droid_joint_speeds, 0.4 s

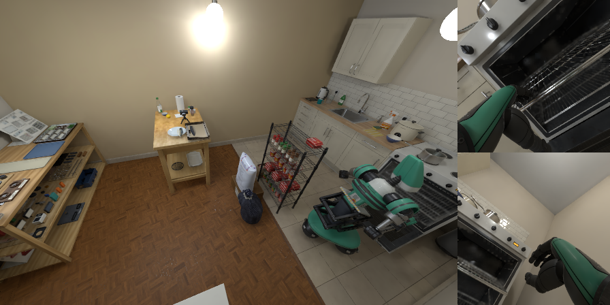R joints -15 14 -4 129 2 29 6, 491 -157 659, 94 25 -24, 23 6 97, 20, tips 15 30 124, 21 64 126, 4 65 126, -13 64 122, -28 67 109. L joints 29 37 -15 106 -18 -44 60, 673 321 541, 51 13 -85, -82 -23 -53, 96, tips 15 12 123, 21 -106 124, 4 -107 125, -13 -107 122, -28 -104 102. Torso joints 20. Base. Camera -1372 -791 1978, 8 77 -63, 100 -6 5

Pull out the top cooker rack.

[0.00, 0.00, 0.00, 0.00, 0.00, 0.00, 0.00, 0.79, 0.000, 0.000, 0.000, 0.000, 0.000, 0.000, 0.000, 0.000, 0.000, 0.000, 0.000, 0.000, 0.000, 0.000, 0.000, -0.28, 0.04, 0.10, 0.30, -0.08, -0.09, 0.04, 0.03, 0.000, 0.000, 0.000, 0.001, 0.008, 0.000, -0.003, 0.000, 0.000, 0.000, 0.000, 0.000, 0.000, 0.000, 0.000, 0.000, 0.000, 0.000, 0.000]
